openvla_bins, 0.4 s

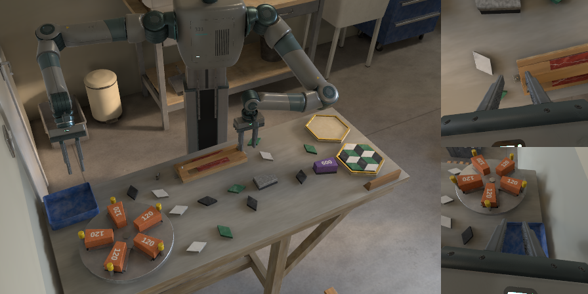R -546 86 1628, 21 98 7, -94 22 -26, 36. L 122 -3 1954, -1 73 68, -93 24 -27, 51. Base. Camera 2235, 1 -74 -68

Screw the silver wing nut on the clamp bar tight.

128 128 128 128 128 128 71 106 120 141 126 111 111 103 128 128 128
